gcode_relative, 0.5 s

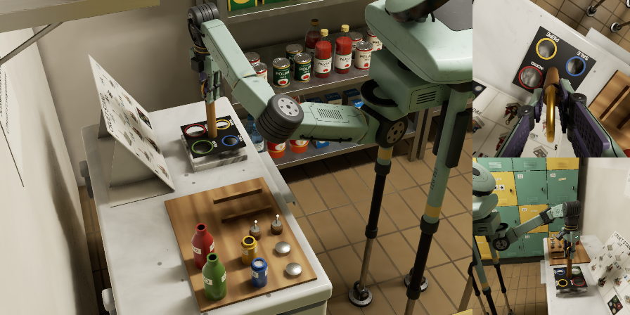R 649 -265 214, 1 -2 -100, -50 87 -2, 20. Camera 982 1162 1181, -21 -74 -64, -95 31 -4

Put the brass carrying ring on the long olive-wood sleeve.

G91 G1 X0.1 Y0.6 Z-0.6 A-0.3 B-0.2 C-16.7 S55.9
